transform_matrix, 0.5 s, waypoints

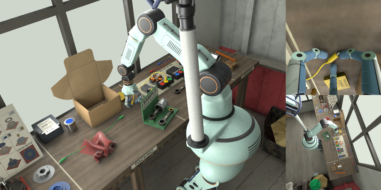R 487 74 1, 1 0 -100, 61 79 0, 33, tips 0 -25 133, 22 12 133, -21 12 132. Base. Camera -510 840 947, 62 -53 -58, -70 -70 -11
matrix: -0.794 0.608 0.007 0.487 0.608 0.794 -0.004 0.074 -0.008 0.001 -1.000 0.001; gripper: 0.033; thumb: 0.000 -0.025 0.133; index: 0.022 0.012 0.133; middle: -0.021 0.012 0.132
base: 0.000 0.000 0.000

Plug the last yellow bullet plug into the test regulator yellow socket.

matrix: -0.794 0.608 0.008 0.487 0.608 0.794 -0.004 0.074 -0.009 0.002 -1.000 0.000; gripper: 0.023; thumb: 0.000 -0.019 0.133; index: 0.017 0.010 0.132; middle: -0.017 0.010 0.132
